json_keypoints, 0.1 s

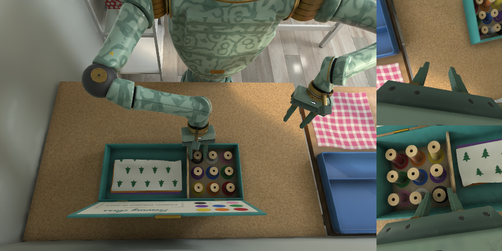R 504 -90 45, 47 4 -88, 10 -100 1, 39. L 411 243 143, 34 -17 -93, -43 -90 1, 48. Base. Camera 706 -149 842, -37 3 -93, 1 100 3
{"right": {"points": [447.9, -94.5, 150.6, 501.5, -60.5, 44.6, 507.1, -119.3, 45.0]}, "left": {"points": [370.4, 262.8, 254.0, 396.4, 211.8, 143.2, 425.8, 273.4, 142.7]}, "base": [0.0, 0.0, 0.000]}

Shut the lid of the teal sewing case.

{"right": {"points": [444.0, -95.1, 166.1, 497.5, -61.1, 60.1, 503.1, -119.9, 60.5]}, "left": {"points": [370.2, 262.8, 254.1, 396.3, 211.7, 143.3, 425.7, 273.4, 142.9]}, "base": [0.1, 0.1, 0.000]}
